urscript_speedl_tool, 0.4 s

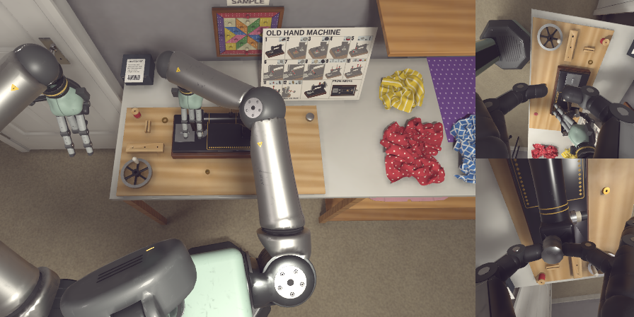R -150 974 525, 3 100 -2, -8 -2 -100, 18, tips 0 -21 129, 23 91 139, 0 15 130, -23 96 134. L -411 761 392, 0 100 -1, -8 1 100, 16, tips 0 17 129, 23 -103 129, 0 -16 130, -23 -102 129. Base. Camera 1199, -1 94 34, 100 1 0

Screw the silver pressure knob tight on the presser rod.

speedl(in_tool([-0.007, -0.002, 0.000, -0.01, 0.00, 1.97]), a=5) # right
rq_move(249) # right
set_thumb([0.000, 0.000, 0.000]) # right
set_index([0.000, -0.006, 0.004]) # right
set_middle([0.000, 0.000, 0.000]) # right
set_ring([0.000, -0.021, 0.012]) # right
speedl(in_tool([0.000, 0.000, 0.000, 0.00, 0.00, 0.00]), a=5) # left
rq_move(222) # left
set_thumb([0.000, 0.000, 0.000]) # left
set_index([0.000, 0.000, 0.000]) # left
set_middle([0.000, 0.000, 0.000]) # left
set_ring([0.000, 0.000, 0.000]) # left
set_base([0.000, 0.000, 0.000])
